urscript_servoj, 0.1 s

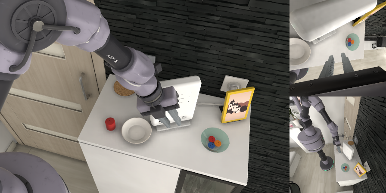R joints 34 33 116 -64 21 1, 407 -335 1291, 13 -41 -90, 22 -88 43, 24. Torso joints 512. Camera -47 -372 1988, 59 17 -79, 27 -96 0
servoj([0.5862, 0.5820, 2.0270, -1.1129, 0.3731, 0.0161])
rq_move(199)
set_torso([0.512])

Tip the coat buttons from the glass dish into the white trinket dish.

servoj([0.6271, 0.7124, 1.9842, -1.7333, 0.3509, 0.5558])
